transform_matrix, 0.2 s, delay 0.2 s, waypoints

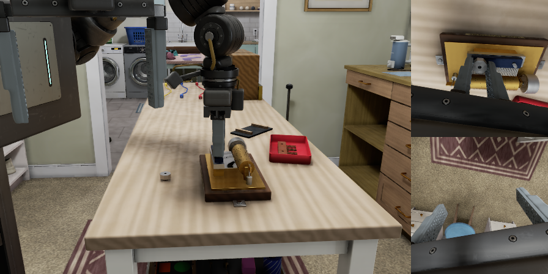R 500 -291 240, 0 0 -100, 71 71 0, 110. L 520 66 79, 0 1 -100, -21 98 1, 21. Camera 700 -572 307, -29 91 -30, 95 31 0
right matrix: -0.708 0.706 0.001 0.500 0.706 0.708 0.003 -0.291 0.001 0.003 -1.000 0.240; gripper: 0.110
left matrix: -0.979 -0.205 0.000 0.520 -0.205 0.979 0.006 0.066 -0.001 0.006 -1.000 0.079; gripper: 0.021

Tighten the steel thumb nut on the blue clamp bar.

right matrix: -0.708 0.706 0.001 0.500 0.706 0.708 0.003 -0.291 0.001 0.002 -1.000 0.240
left matrix: -0.996 -0.093 0.000 0.519 -0.093 0.996 0.006 0.066 -0.001 0.006 -1.000 0.079; gripper: 0.031
